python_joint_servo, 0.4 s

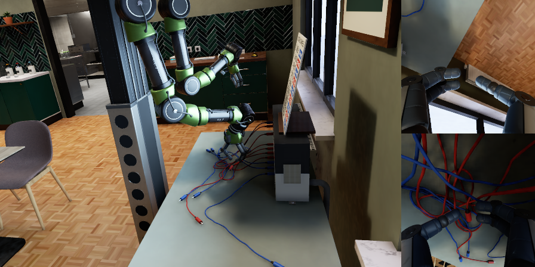R joints -36 4 75 29 -102 65, 337 11 45, 1 -14 -99, 90 -43 7, 25, tips 0 -22 130, 12 20 131, -12 20 131. L joints 46 -3 121 -34 -95 -115, 316 540 273, 15 5 -99, -46 89 -2, 24, tips 0 21 130, 12 -20 130, -12 -20 130. Torso joints 784. Base. Camera 510 -1214 679, -24 90 -36, 97 21 -11
right.servo_j([-0.630, 0.071, 1.307, 0.505, -1.772, 1.131])
right.gripper.move(0.025)
right.move_thumb(0.000, -0.022, 0.130)
right.move_index(0.012, 0.020, 0.131)
right.move_middle(-0.012, 0.020, 0.131)
left.servo_j([0.805, -0.054, 2.110, -0.592, -1.653, -2.009])
left.gripper.move(0.024)
left.move_thumb(0.000, 0.021, 0.130)
left.move_index(0.012, -0.020, 0.130)
left.move_middle(-0.012, -0.020, 0.130)
torso.move(0.784)
base.move(0.000, 0.000, 0.000)

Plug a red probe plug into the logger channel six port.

right.servo_j([-0.574, -0.024, 1.373, 0.525, -1.702, 1.014])
right.move_thumb(0.000, -0.021, 0.130)
left.move_index(0.012, -0.019, 0.130)
